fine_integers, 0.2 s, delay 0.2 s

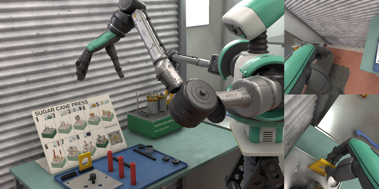R 308 -769 209, 30 18 -94, -66 -67 -34, 3, tips 15 37 124, 24 54 125, 6 55 125, -10 43 55, -22 42 51. L 504 207 526, 0 0 -100, -100 0 0, 96, tips 15 12 123, 21 -106 124, 4 -106 125, -13 -107 122, -28 -104 102. Base. Camera 293 1214 739, 9 -96 -26, -100 -8 -4
30769,-76947,20907,-26217,10930,-3075,307,1530,3665,12413,2423,5438,12503,630,5506,12523,-990,4278,5547,-2195,4204,5073,50440,20725,52615,22214,-22187,4,9600,1509,1201,12308,2107,-10566,12423,400,-10619,12530,-1251,-10691,12154,-2811,-10439,10221,0,0,0

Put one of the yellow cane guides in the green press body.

30662,-76872,20757,-26623,11067,-2887,0,1790,5093,11907,2209,4588,12150,574,4844,12195,-1001,4300,5517,-2160,4204,5075,50446,20745,52609,22214,-22185,2,9600,1509,1201,12308,2107,-10566,12423,400,-10619,12530,-1251,-10691,12154,-2811,-10439,10221,-1,-2,1
